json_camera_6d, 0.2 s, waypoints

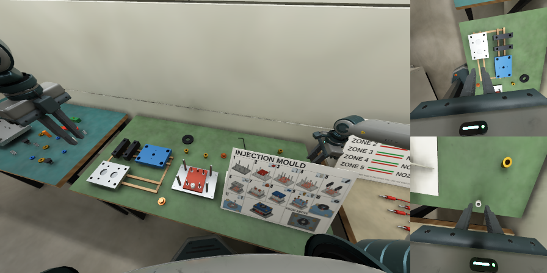R 564 130 728, 0 67 74, 24 -72 65, 36. L -436 6 458, 0 67 74, 24 -72 65, 17. Base. Camera 1543, 0 -67 -74
{"right": {"position": [0.564, 0.130, 0.728], "rotation": [-0.972, -0.175, 0.158, 0.236, -0.724, 0.648], "gripper": 0.036}, "left": {"position": [-0.436, 0.006, 0.458], "rotation": [-0.971, -0.179, 0.158, 0.239, -0.722, 0.650], "gripper": 0.017}, "base": [0.000, 0.000, 0.000]}

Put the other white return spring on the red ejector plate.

{"right": {"position": [0.562, 0.135, 0.734], "rotation": [-0.972, -0.174, 0.159, 0.236, -0.724, 0.648], "gripper": 0.036}, "left": {"position": [-0.436, 0.007, 0.458], "rotation": [-0.971, -0.178, 0.159, 0.239, -0.722, 0.649], "gripper": 0.017}, "base": [0.000, 0.000, 0.000]}
